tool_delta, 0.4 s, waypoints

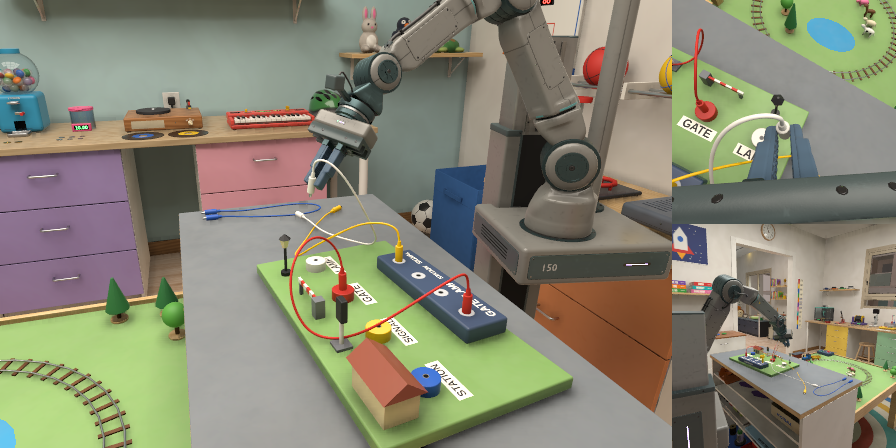R -35 233 799, -49 75 -44, -79 -17 59, 12. Base. Camera 1187, 0 37 93, 100 0 0

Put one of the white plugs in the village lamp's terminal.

R469464566508500521489 B500500499
